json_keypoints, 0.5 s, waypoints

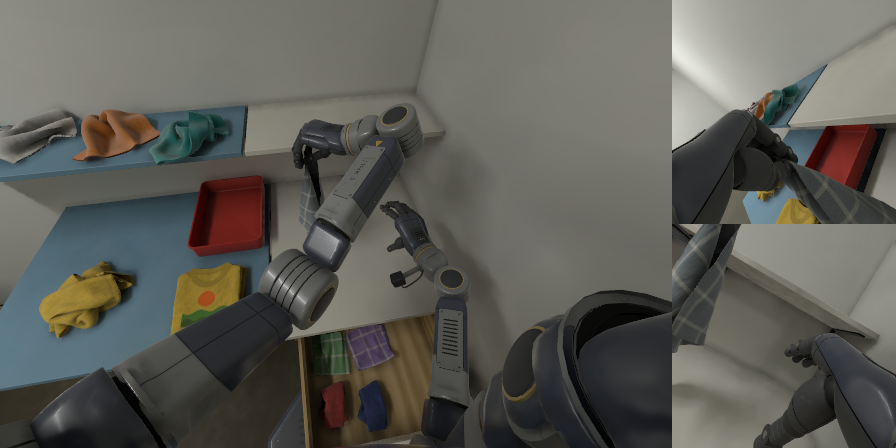R 502 -231 928, 65 20 -73, 75 1 66, 96, tips 15 -12 123, 21 106 124, 4 106 125, -13 106 122, -28 104 102. L 593 -36 1118, 21 44 -87, -60 -65 -47, 0, tips 14 -46 123, 23 -52 126, 3 -52 128, -13 -47 122, -27 -49 110. Base. Head -10 52. Camera 112 -19 1491, 60 -10 -79, -17 -98 0
{"right": {"points": [424.1, -255.4, 1015.6, 458.7, -231.4, 889.1, 545.4, -230.6, 966.2], "thumb": [15.0, -12.1, 123.1], "index": [20.9, 106.0, 124.0], "middle": [4.3, 106.1, 125.1], "ring": [-12.7, 106.4, 121.7], "little": [-28.4, 104.5, 102.2]}, "left": {"points": [567.8, -88.7, 1223.0, 586.9, -42.7, 1113.4, 598.8, -29.7, 1122.7], "thumb": [14.2, -46.5, 123.0], "index": [22.9, -51.6, 126.1], "middle": [3.3, -52.2, 128.1], "ring": [-12.6, -47.0, 122.0], "little": [-27.4, -48.8, 109.6]}, "base": [0.0, 0.0, 0.000], "head": [-0.174, 0.906]}

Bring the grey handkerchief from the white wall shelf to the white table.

{"right": {"points": [439.6, -213.2, 991.3, 487.8, -134.3, 895.3, 566.8, -191.3, 958.3], "thumb": [14.6, -11.7, 122.9], "index": [20.4, 105.9, 124.5], "middle": [4.3, 106.3, 125.0], "ring": [-12.7, 105.9, 121.6], "little": [-28.4, 104.5, 102.3]}, "left": {"points": [567.8, -88.9, 1223.0, 586.8, -42.8, 1113.4, 598.8, -29.8, 1122.7], "thumb": [20.5, -82.9, 99.7], "index": [18.5, -26.2, 112.9], "middle": [5.7, -35.5, 118.5], "little": [-27.3, -49.5, 109.5]}}
